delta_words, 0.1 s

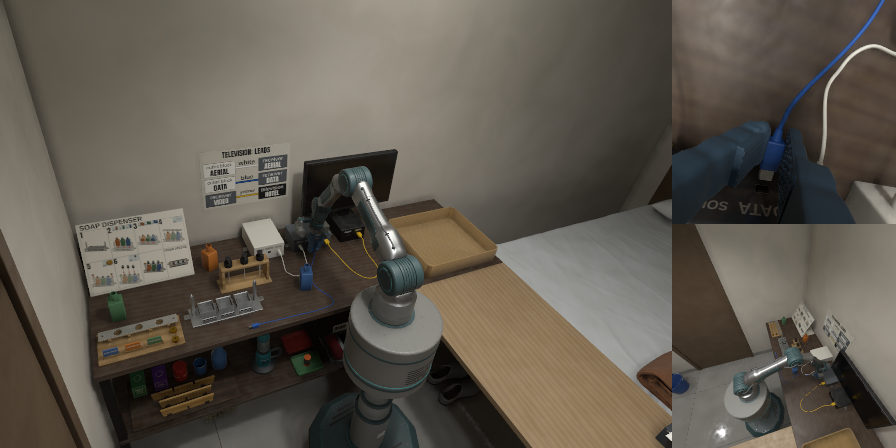R 20 1408 1712, -12 99 -7, -90 -14 -42, 14. Base. Camera 1454, 6 59 81, 99 -10 0

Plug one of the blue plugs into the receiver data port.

R left 1 up 1 away 2 close 7
